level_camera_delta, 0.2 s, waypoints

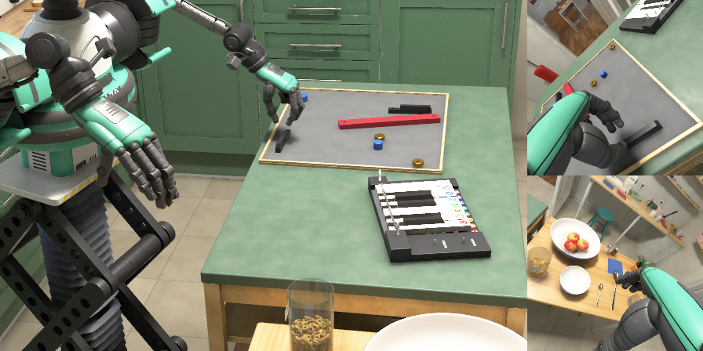R -207 576 1098, 1 100 0, 89 -1 -45, 96, tips 15 -12 123, 21 106 124, 4 106 125, -13 107 122, -28 104 102. L 9 845 1930, 1 100 0, -96 1 27, 19, tips 14 -30 124, 23 -64 126, 7 -63 125, -10 -40 66, -21 -39 60. Base. Camera 915, -2 46 89, 100 4 0

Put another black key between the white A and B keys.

R500500500t500500500 L498511503500499500501t500500500i500500500m500500500r500500500l500500500 B500500500
